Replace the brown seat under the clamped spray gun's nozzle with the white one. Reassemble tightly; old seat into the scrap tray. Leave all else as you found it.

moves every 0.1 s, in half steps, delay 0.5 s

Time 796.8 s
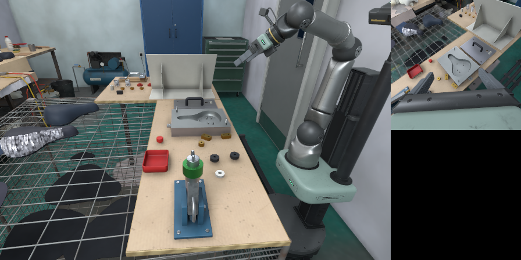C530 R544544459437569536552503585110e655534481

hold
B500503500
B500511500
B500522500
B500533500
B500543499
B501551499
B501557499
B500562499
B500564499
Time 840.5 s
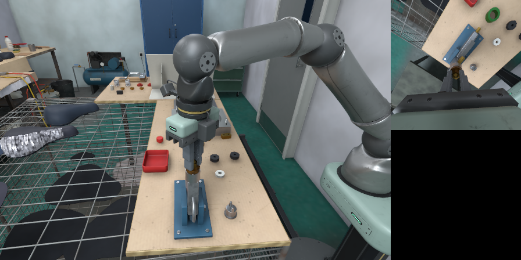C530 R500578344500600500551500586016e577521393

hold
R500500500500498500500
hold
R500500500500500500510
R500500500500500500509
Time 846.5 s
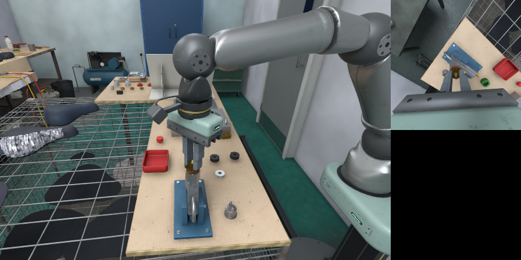C530 R500578344500600500413500550016e587513369

R500498500500398500500
R500498500500398500500
R500496500500398500500
R500496500500398500500
R500496500500398500500
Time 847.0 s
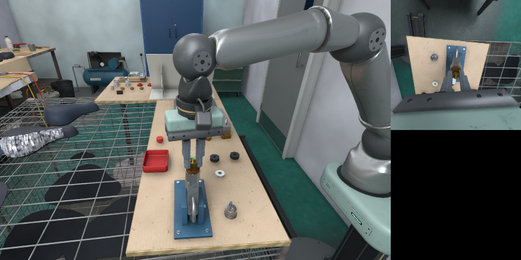C530 R500578344500600500411500455016e586514375

R500496500500398500500
R500496500500398500500
R500496500500398500500e490508522
R500496500500398500500
R500496500500398500500
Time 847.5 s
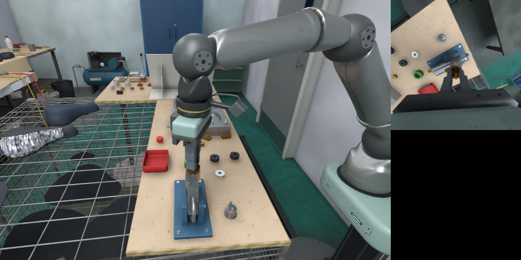C530 R500578344500600500488500401016e584514379

R500496500500398500500
R500494500500398500500
R500494500500398500500
R500494500500396500500
R500494500500398500500
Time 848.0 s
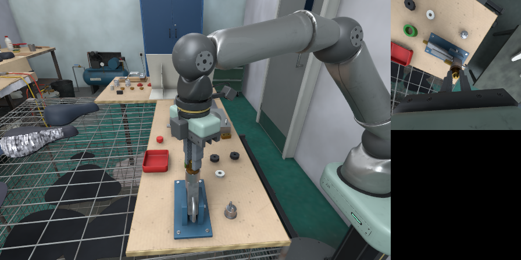C530 R500578344500600500576500435016e581516384

R500494500500398500500
R500494500500398500500e488512520
R500494500500398500500
R500494500500398500500
R500494500500396500500
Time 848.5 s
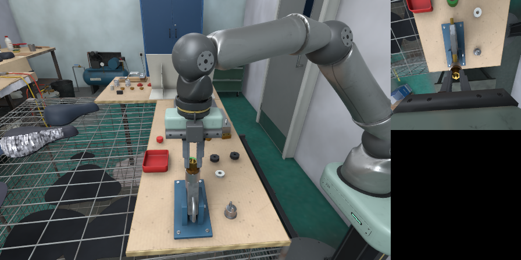C530 R500578344500600500596500527016e579518388

R500494500500396500500
R500494500500398500500
R500494500500406500500
R500494500500442500500
R500494500500480500500
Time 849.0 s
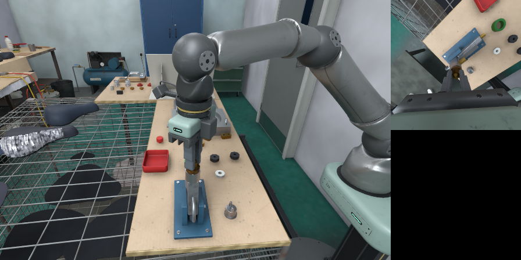C530 R500578344500600500532500595016e576521393

hold
hold
R500496500500500500510
R500498500500500500509
R500500500500502500500
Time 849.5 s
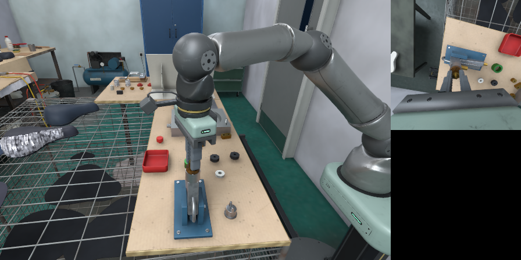C530 R500578344500600500458500591016e574524396

hold
hold
hold
hold
hold
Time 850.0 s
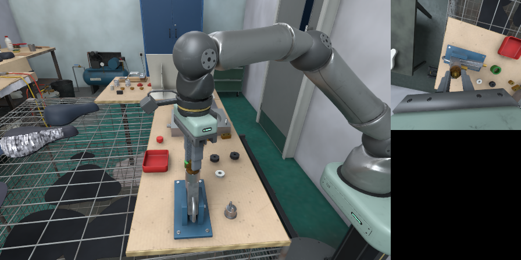C530 R500577344500600500457500591025e574524396

R500500500500544500500e500498498
R500500500500588500500
R500500500500600500500
R502500500500602500500
R500500500500602500500
R500500500500602500500
R500500500500602500500
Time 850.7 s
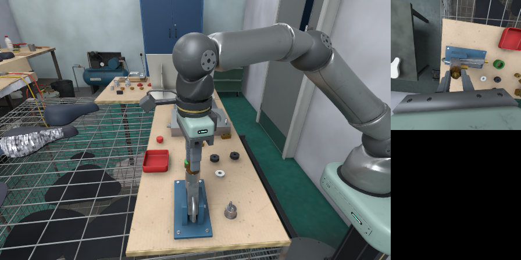C530 R500578344500600500489500599025e575523395

R500500500500602500500
R500500500500602500500e507494487
R500500500500602500500
R500500500500602500500
R500500500500602500500
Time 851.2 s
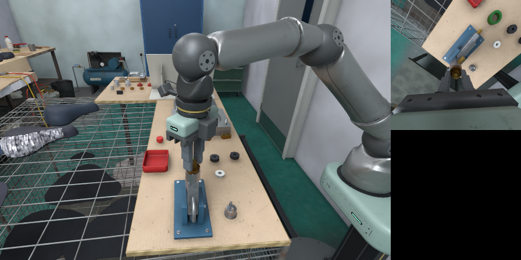C530 R500578344500600500577500564025e578519390

R500500500500602500500
R500500500500602500500
R500500500500602500500
R500500500500596500500
R500500500500560500500
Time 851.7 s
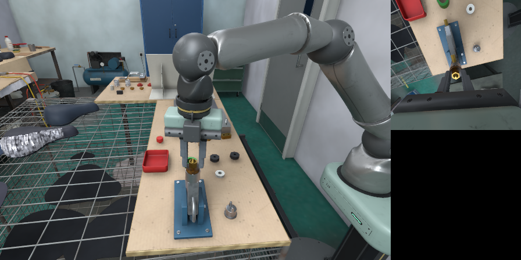C530 R500578344500600500596500472025e581517386

hold
hold
hold
R500500500500500500475
hold
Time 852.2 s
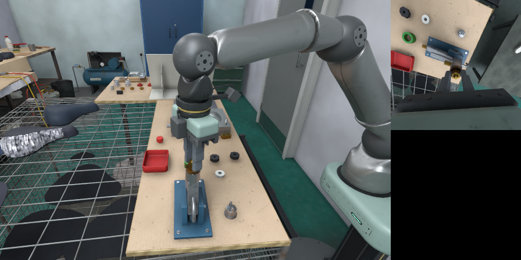C530 R500578344500600500543500410025e583515381

hold
hold
hold
hold
R500500500500456500500
R500498500500412500500
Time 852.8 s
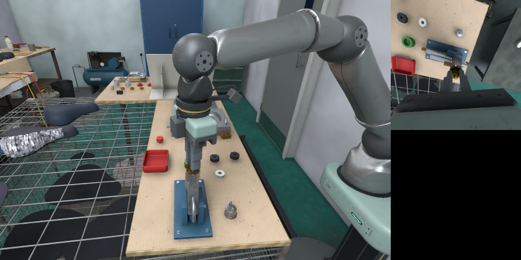C530 R500578344500600500542500409016e583515381

R500498500500400500500e488510522
R500498500500400500500
R500498500500398500500
R500498500500398500500
R500498500500398500500
R500496500500398500500
R500498500500398500500
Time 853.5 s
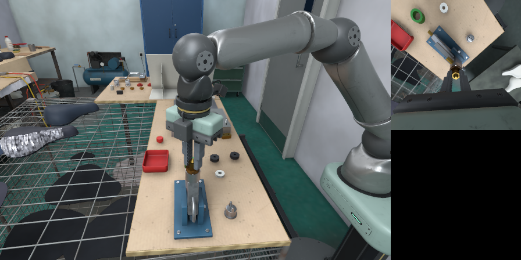C530 R500578344500600500591500459016e581517385

R500500500500398500500
R500500500500398500500
R500500500500398500500e488514522
R500500500500398500500
R500500502500398500500
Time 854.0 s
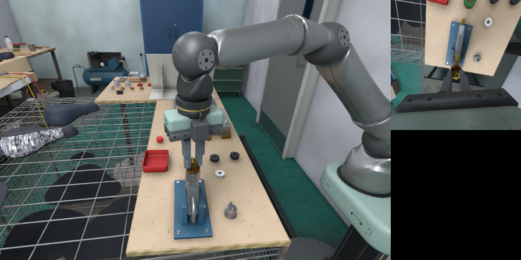C530 R500577344500600500585500553016e579519389

R500500500500398500500
R500500500500406500500
R500500500500442500500
R500500500500480500500
hold
